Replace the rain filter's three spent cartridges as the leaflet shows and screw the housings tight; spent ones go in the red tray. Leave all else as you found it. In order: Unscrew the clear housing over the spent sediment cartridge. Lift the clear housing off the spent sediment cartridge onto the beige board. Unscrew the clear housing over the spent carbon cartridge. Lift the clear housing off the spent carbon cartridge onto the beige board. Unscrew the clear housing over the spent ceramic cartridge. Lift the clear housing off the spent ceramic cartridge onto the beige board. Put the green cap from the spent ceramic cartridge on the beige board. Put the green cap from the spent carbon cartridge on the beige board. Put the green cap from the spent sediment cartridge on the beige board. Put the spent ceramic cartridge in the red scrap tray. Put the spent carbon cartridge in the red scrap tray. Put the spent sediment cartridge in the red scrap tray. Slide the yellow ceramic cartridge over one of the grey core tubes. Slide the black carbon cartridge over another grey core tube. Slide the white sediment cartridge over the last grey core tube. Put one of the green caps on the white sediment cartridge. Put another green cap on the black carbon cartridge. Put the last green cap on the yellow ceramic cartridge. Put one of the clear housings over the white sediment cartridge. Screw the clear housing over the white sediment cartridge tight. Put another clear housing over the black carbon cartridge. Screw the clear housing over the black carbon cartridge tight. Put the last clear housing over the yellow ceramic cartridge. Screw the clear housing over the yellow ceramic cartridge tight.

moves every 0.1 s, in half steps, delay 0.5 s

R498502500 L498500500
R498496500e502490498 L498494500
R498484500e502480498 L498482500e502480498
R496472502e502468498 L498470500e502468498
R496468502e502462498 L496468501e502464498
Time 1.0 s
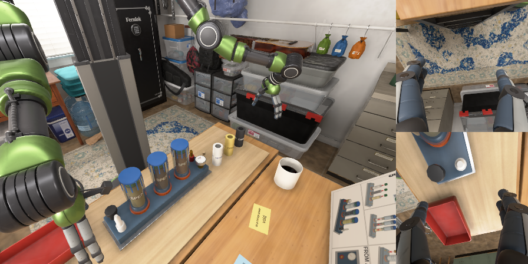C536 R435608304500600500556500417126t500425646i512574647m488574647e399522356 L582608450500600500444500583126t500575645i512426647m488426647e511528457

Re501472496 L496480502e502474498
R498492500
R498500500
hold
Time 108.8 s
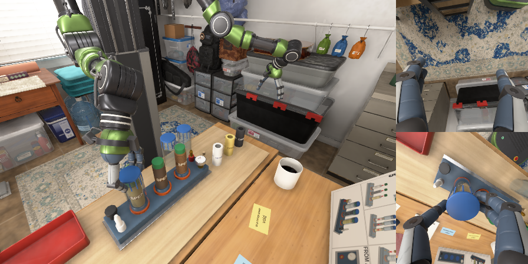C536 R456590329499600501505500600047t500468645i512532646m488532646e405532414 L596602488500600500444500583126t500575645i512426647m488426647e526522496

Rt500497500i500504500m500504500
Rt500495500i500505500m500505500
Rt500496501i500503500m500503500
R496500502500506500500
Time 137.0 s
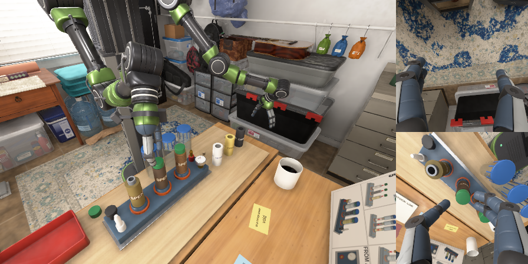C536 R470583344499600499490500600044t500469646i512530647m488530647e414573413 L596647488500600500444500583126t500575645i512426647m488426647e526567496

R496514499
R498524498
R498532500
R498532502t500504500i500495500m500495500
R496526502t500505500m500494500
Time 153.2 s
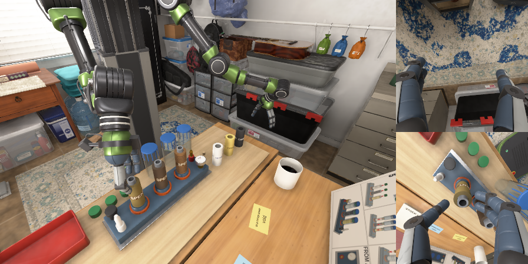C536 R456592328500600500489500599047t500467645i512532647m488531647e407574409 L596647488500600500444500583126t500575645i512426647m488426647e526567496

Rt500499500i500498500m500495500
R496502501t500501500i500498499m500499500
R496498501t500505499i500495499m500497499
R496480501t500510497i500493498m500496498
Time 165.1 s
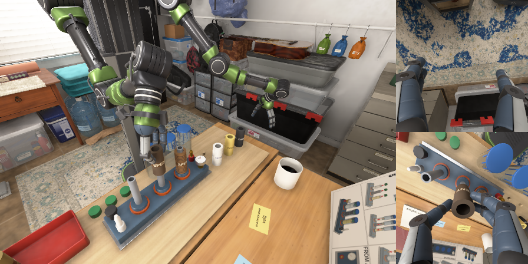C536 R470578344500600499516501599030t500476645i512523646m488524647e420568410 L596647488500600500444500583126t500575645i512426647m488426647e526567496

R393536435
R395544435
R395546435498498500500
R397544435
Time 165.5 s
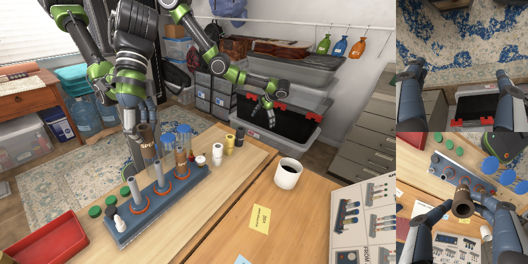C536 R465563340500600500515500599030t500476645i512523646m488524647e421565405 L596647488500600500444500583126t500575645i512426647m488426647e526567496

R395544435
R395544435500498500500
R395544435
R395546435
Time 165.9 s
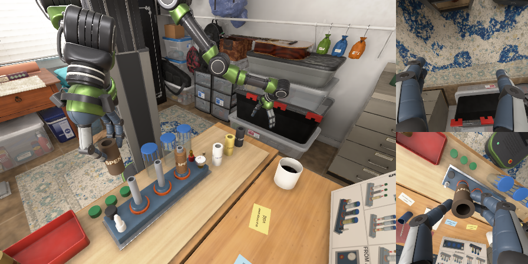C536 R444569327500600500515500599030t500476645i512523646m488524647e408569400 L596647488500600500444500583126t500575645i512426647m488426647e526567496

R399544436
R410538443498498500500
R423532453
R443524467
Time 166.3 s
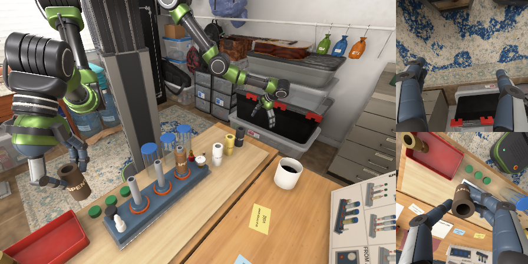C536 R425577314500600500513500599030t500476645i512523646m488524647e398570397 L596647488500600500444500583126t500575645i512426647m488426647e526567496

R461516477
R476508487
R487504494
hold
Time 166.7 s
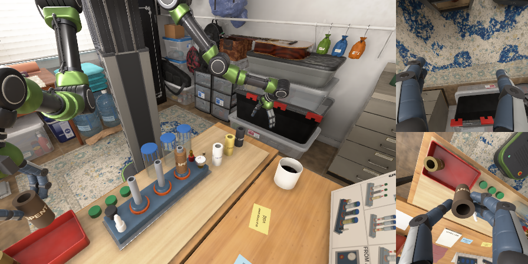C536 R409583304500600501513499599030t500476645i512523646m488524647e391570395 L596647488500600500444500583126t500575645i512426647m488426647e526567496

R496502501
hold
hold
hold
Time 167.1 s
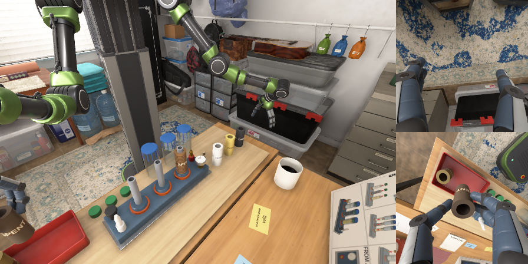C536 R401587299500600500512500599030t500476645i512523646m488524647e388569393 L596647488500600500444500583126t500575645i512426647m488426647e526567496

hold
R500500502
hold
R500500502
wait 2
R500524500
R500550500
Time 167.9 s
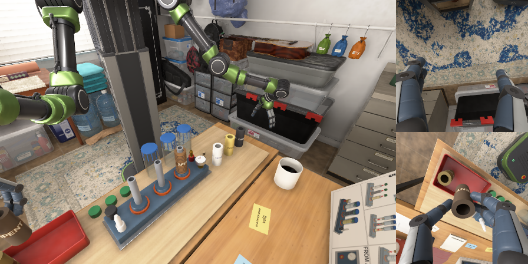C536 R401587298500600500512500599030t500476645i512523646m488524647e388569393 L596647488500600500444500583126t500575645i512426647m488426647e526567496

R500580500
R498592500
R498594502
R498584502
R498564502
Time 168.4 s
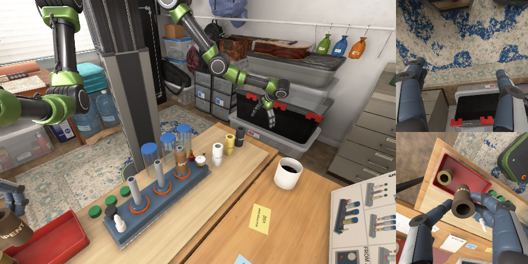C536 R401589298500600500512500599030t500476645i512523646m488524647e388569393 L596647488500600500444500583126t500575645i512426647m488426647e526567496

R498542502t500506498i500494498m500494498
R498520500t500502499i500498499m500498499
Rt500499500i500501500m500501500
Rt500498500i500502500m500502500
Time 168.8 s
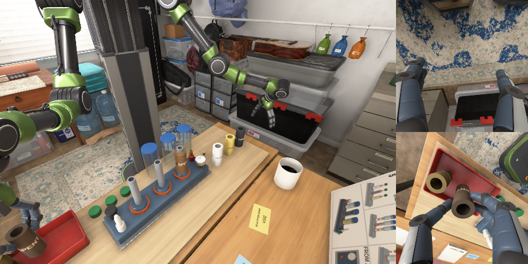C536 R401605298500600500512500599030t500476645i512523646m488524647e387572397 L596647488500600500444500583126t500575645i512426647m488426647e526567496

R498502502t500497500i500503500m500504500
Rt500496500i500505500m500505500
Rt500494500i500506500m500506500
hold
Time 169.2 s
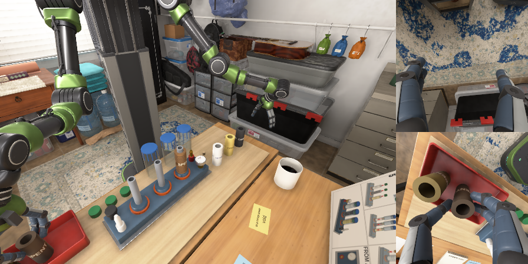C536 R401612298500600500512500599031t500475645i512524646m488524646e387574399 L596647488500600500444500583126t500575645i512426647m488426647e526567496

hold
hold
Rt500499500
hold
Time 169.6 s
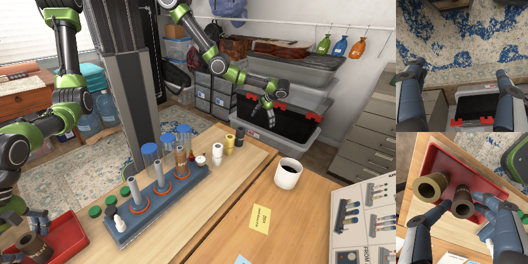C536 R401612298500600500512500599039t500472645i512528646m488528647e387574400 L596647488500600500444500583126t500575645i512426647m488426647e526567496

hold
R498482500
R498460500
R502444504
R511440511
R536442530
R562448546
R583460562
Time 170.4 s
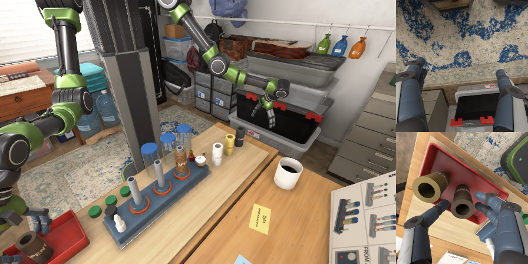C536 R401612298500600500512500599047t500467645i512531646m488532647e387574399 L596647488500600500444500583126t500575645i512426647m488426647e526567496

R592466569
R596472572
R596474572
R594476573
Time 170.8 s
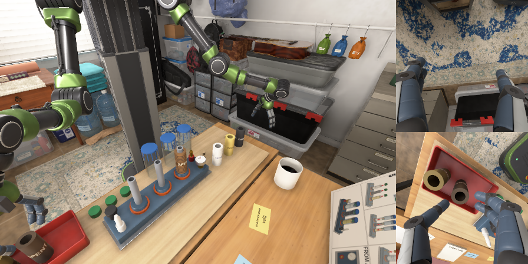C536 R404601300500600499512501599047t500467645i512531646m488532647e388573399 L596647488500600500444500583126t500575645i512426647m488426647e526567496

R594476573
R596474572
R596474570
R594474571
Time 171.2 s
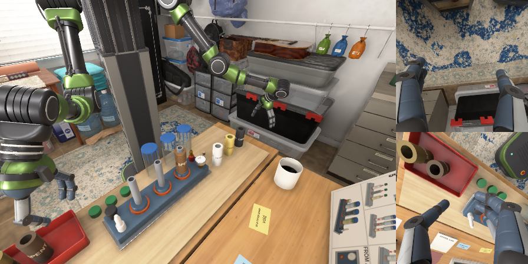C536 R420594312500600499512501599047t500467645i512531646m488532647e394575404 L596647488500600500444500583126t500575645i512426647m488426647e526567496

R594474571
R594474573
R594474573
R594474571
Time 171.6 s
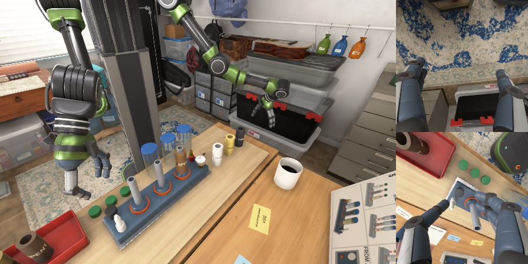C536 R440588327500600499512501599047t500467645i512531646m488532647e403576410 L596647488500600500444500583126t500575645i512426647m488426647e526567496

R594476571
R594484571
R590498569
R572522555502498500500
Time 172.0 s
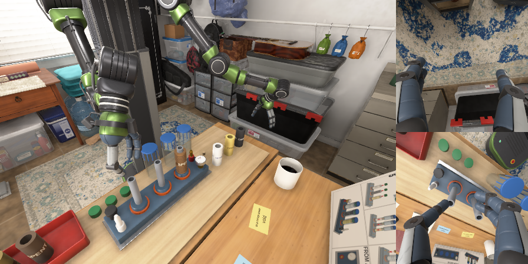C536 R456584338500600499512501599047t500467645i512531646m488532647e409574412 L596647488500600500444500583126t500575645i512426647m488426647e526567496

R549540538
R525544521
R509538511
R502524504
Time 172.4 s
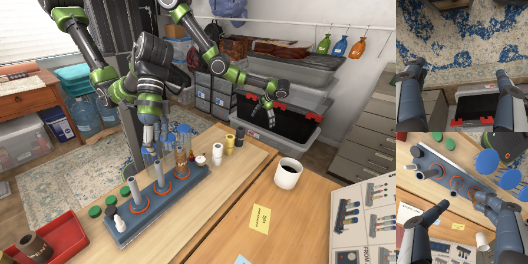C536 R474579351500600499512501599047t500467645i512531646m488532647e419571415 L596647488500600500444500583126t500575645i512426647m488426647e526567496

R500514502
hold
hold
R496502501
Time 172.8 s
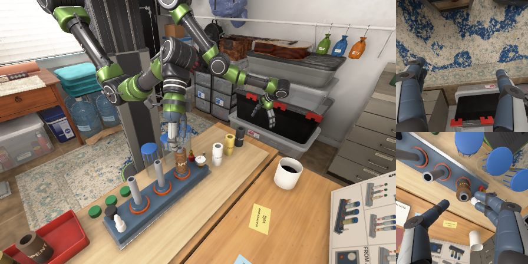C536 R485585359499600500511500599047t500467645i512531646m488532647e423571419 L596647488500600500444500583126t500575645i512426647m488426647e526567496

hold
hold
hold
hold
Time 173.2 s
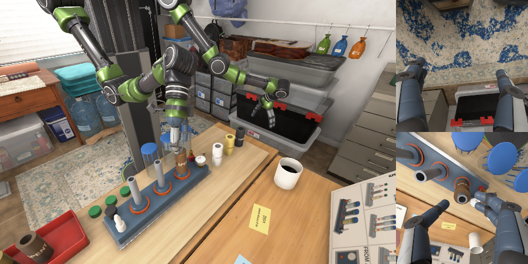C536 R485588360500600500511500599047t500467645i512531646m488532647e422571420 L596647488500600500444500583126t500575645i512426647m488426647e526567496

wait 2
R496516499
R496532499
R496548499
R498552500t500504500i500496500m500496500
R498544500t500505500i500495500m500495500
R498532500m500495500
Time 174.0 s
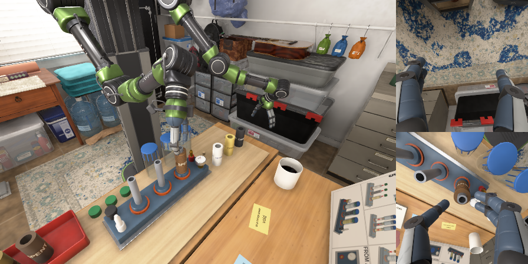C536 R485588360500600500511500599047t500467645i512531646m488532647e422572420 L596647488500600500444500583126t500575645i512426647m488426647e526567496

R496518501t500505500i500495500m500495500
Rt500505500i500495500m500495500
Rt500505500m500495500
Rt500502500i500495500m500495500
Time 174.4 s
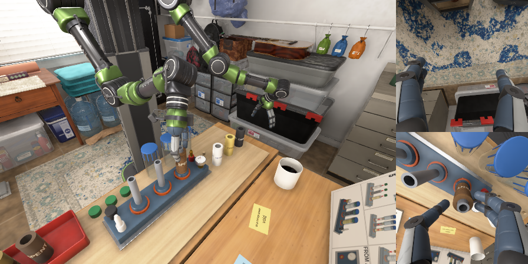C536 R485596359500600500511500599044t500469645i512530646m488530647e420573421 L596647488500600500444500583126t500575645i512426647m488426647e526567496

Rt500502499i500498499m500498499
R498498500t500506498i500496499m500496499
R498480500t500511497i500494498m500494498
R498456500t500510497
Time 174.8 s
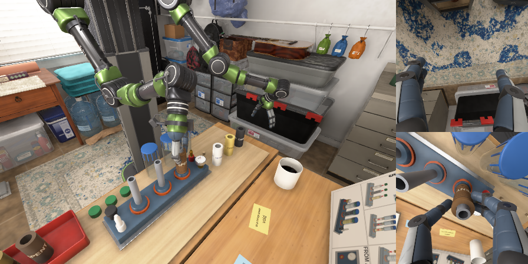C536 R485599359500600500511500599032t500475646i512524647m488524647e419574422 L596647488500600500444500583126t500575645i512426647m488426647e526567496

R498422500t500510497i500493498m500492498
R498398500i500492498
R498382500
R494382499
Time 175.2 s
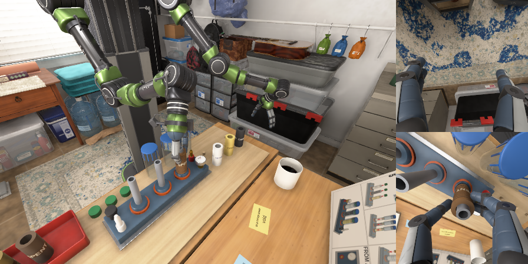C536 R485598359500600500511500599031t500476645i512523646m488524647e419574422 L596647488500600500444500583126t500575645i512426647m488426647e526567496

R479398491
R458420475
R432454456500498500500
R410482441
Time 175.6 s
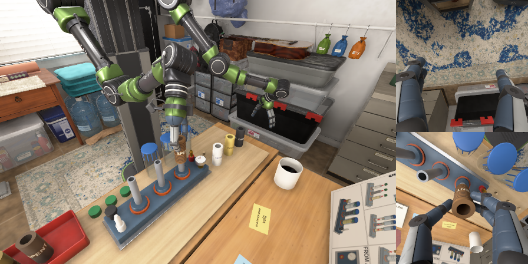C536 R485584359500600500511500599030t500477645i512523646m488524647e422571420 L596647488500600500444500583126t500575645i512426647m488426647e526567496

R397504433
R394516431500498500500
R394522431
R395522433
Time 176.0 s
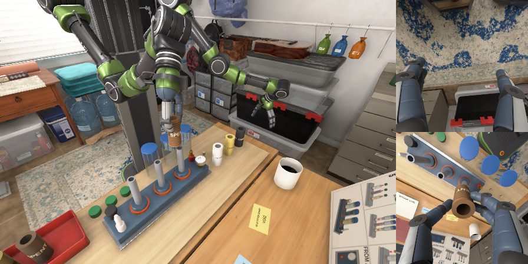C536 R481566357500600500511500599030t500477645i512523646m488524647e427566414 L596647488500600500444500583126t500575645i512426647m488426647e526567496

R395522433498498500500
R395520433
R394522431500498500500
R394522431500498500500
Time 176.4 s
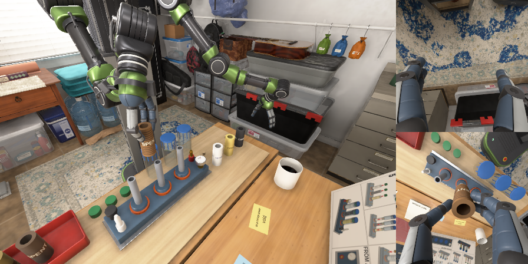C536 R463567344500600500510500600030t500477645i512523646m488524647e419568409 L596647488500600500444500583126t500575645i512426647m488426647e526568496

R396522431
R397522433498498500500
R399528434498498500500
R403536438
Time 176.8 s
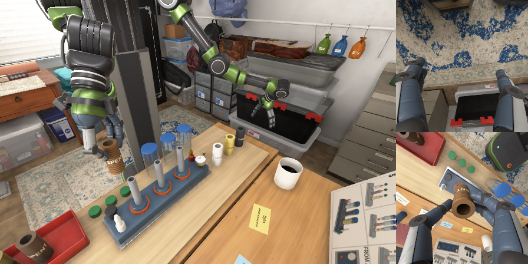C536 R442571330500600500509500600030t500477645i512523646m488524647e406571404 L596647488500600500444500583126t500575645i512426647m488426647e526567496

R421546450500498500500
R441552463
R465548480
R483538492
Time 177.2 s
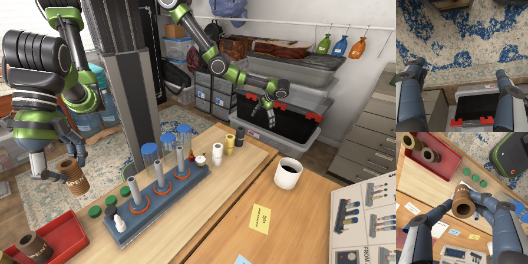C536 R426574319500600500508500600030t500477645i512523646m488524647e400571400 L596647488500600500444500583126t500575645i512426647m488426647e526567496

R492526497
R496514499498498500500
R498508500
hold
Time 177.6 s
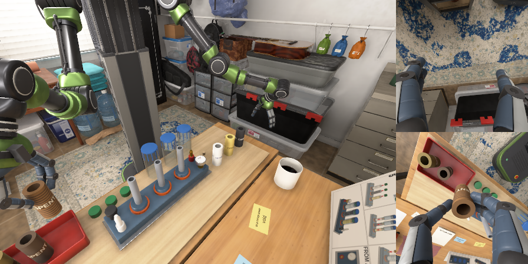C536 R412583310500600501506499600030t500477645i512523646m488524647e392572398 L596647488500600500444500583126t500575645i512426647m488426647e526567496

hold
hold
hold
hold
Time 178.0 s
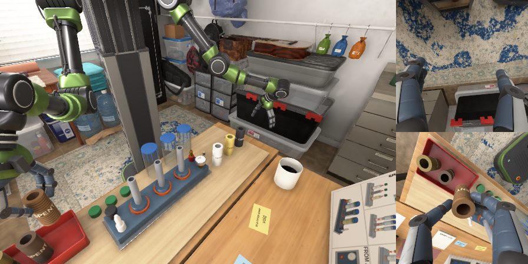C536 R411587309500600500506500600030t500477645i512523646m488524647e391573400 L596647488500600500444500583126t500575645i512426647m488426647e526567496

R498500502
Rt500508498
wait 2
R498524502
R496550502
R496578502
R496592501
R496594501
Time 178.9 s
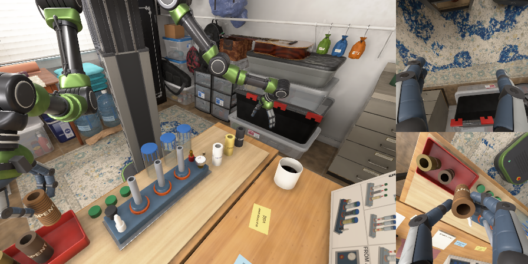C536 R411587309500600500505500600030t500477645i512523646m488523647e391574400 L596647488500600500444500583126t500575645i512426647m488426647e526567496

R498584500
R498564500
R498542502t500506498i500494498m500494498
R498522502t500502500i500498500m500498500
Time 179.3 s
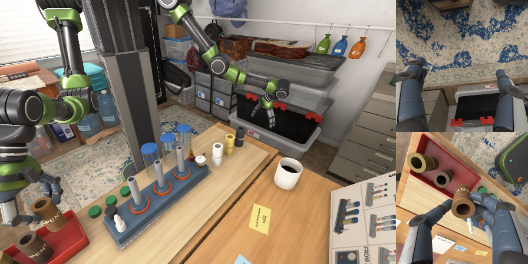C536 R411597309500600500505500600030t500476645i512523646m488523647e390575403 L596647488500600500444500583126t500575645i512426647m488426647e526567496

Rt500499500i500501500m500501500
Rt500498500i500502500m500503500
Rt500497500i500504500m500504500
Rt500496500i500505500m500505500
